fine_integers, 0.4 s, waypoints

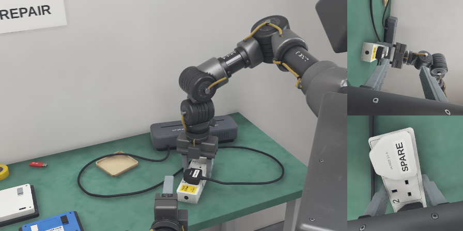R 451 -433 20, 0 0 -100, -100 -8 0, 57. L 435 -192 130, 33 -94 0, 0 0 100, 58. Camera 119 514 735, 35 -82 -46, -93 -38 -3
45077,-43338,2025,23062,-21322,18,5737,43524,-19241,12956,15543,2674,2609,5764

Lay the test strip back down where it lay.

45090,-43355,2004,23070,-21341,20,7928,43521,-19240,12972,15544,2675,2611,5764
